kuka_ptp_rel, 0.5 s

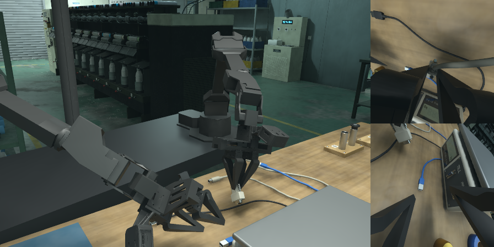R joints 36 33 85 53 19 62, 533 -53 66, 44 65 -61, 77 8 64, 59. L joints 39 31 73 9 57 22, 480 96 71, 17 -31 -94, 24 93 -27, 14. Camera 866 -410 432, -71 63 -32, 66 75 1

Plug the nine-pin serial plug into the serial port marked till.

R: GRIP(59.2)
L: PTP_REL {A1 8.08, A2 2.38, A3 -1.92, A4 -25.44, A5 -4.33, A6 22.65}
L: GRIP(3.8)
